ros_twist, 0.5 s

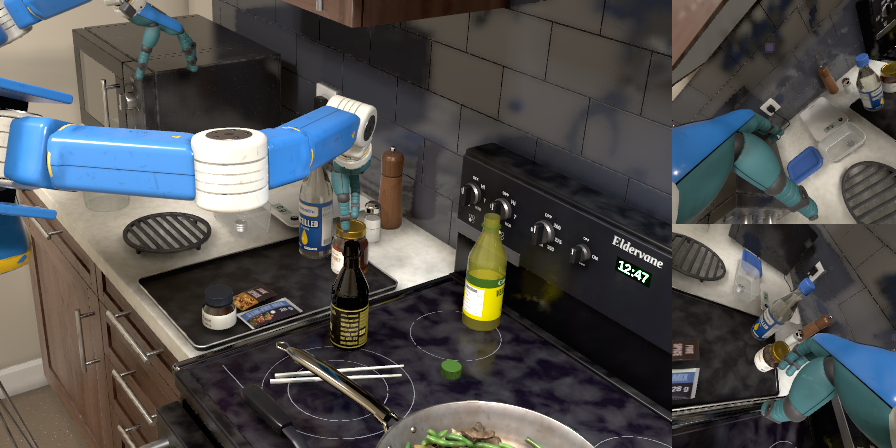R 622 -298 169, -3 -12 -99, 68 72 -11, 53, tips 15 13 125, 21 80 125, 4 81 125. L 529 167 333, 0 0 -100, -100 0 0, 96, tips 15 12 123, 21 -106 124, 4 -106 125. Camera -281 -1404 855, 56 70 -44, 79 -61 3

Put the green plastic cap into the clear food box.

right_twist: {linear: {x: 0.033, y: -0.230, z: -0.056}, angular: {x: -0.01, y: -0.11, z: -0.25}}
right_gripper: {position: 0.053}
right_thumb: {thumb_x: 0.000, thumb_y: 0.000, thumb_z: 0.000}
right_index: {index_x: 0.000, index_y: 0.000, index_z: 0.000}
right_middle: {middle_x: 0.000, middle_y: 0.000, middle_z: 0.000}
left_twist: {linear: {x: 0.000, y: -0.001, z: 0.000}, angular: {x: 0.00, y: 0.00, z: 0.00}}
left_gripper: {position: 0.096}
left_thumb: {thumb_x: 0.000, thumb_y: 0.000, thumb_z: 0.000}
left_index: {index_x: 0.000, index_y: 0.000, index_z: 0.000}
left_middle: {middle_x: 0.000, middle_y: 0.000, middle_z: 0.000}
